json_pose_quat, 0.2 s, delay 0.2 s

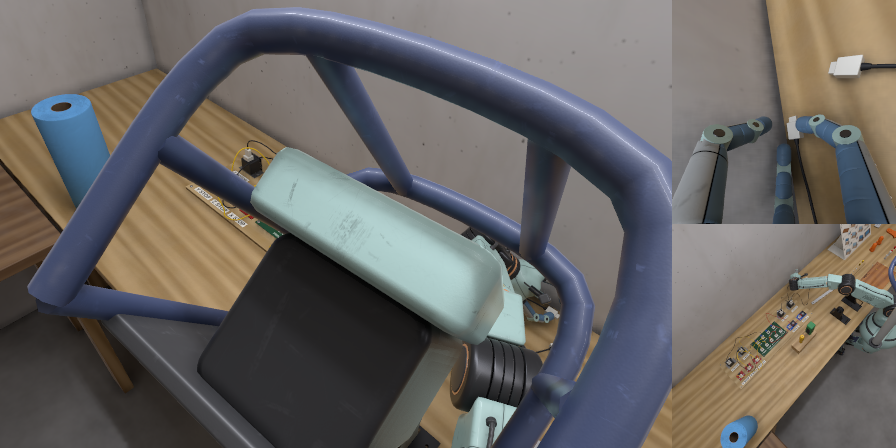R 685 165 889, 45 -66 -60, -34 50 -80, 32, tips 0 -24 147, 21 12 147, -21 12 146. Base. Camera -99 135 1679, 56 47 -69, 67 -74 4
{"arm": {"position": [0.685, 0.165, 0.889], "rotation": [0.131, -0.262, 0.856, -0.426], "gripper": 0.032, "thumb": [0.000, -0.024, 0.147], "index": [0.021, 0.012, 0.147], "middle": [-0.021, 0.012, 0.146]}, "base": [0.000, 0.000, 0.000]}

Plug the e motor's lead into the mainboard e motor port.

{"arm": {"position": [0.686, 0.164, 0.880]}}
